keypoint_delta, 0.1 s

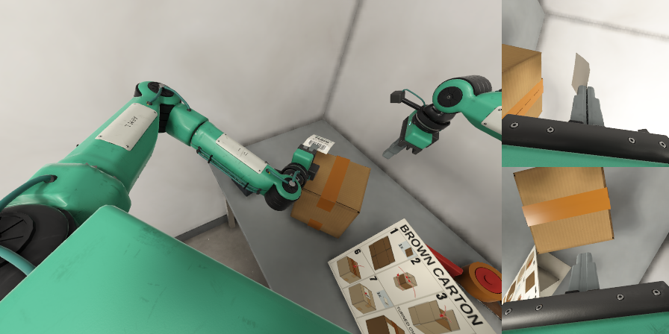R 395 446 420, -18 98 12, 51 -1 86, 0. L 189 460 453, 55 11 83, 5 -99 10, 0. Base. Head 26 50. Camera 797, 0 77 64, 100 0 0

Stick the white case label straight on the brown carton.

R501500499 L540531472486507507486507506 B500500500
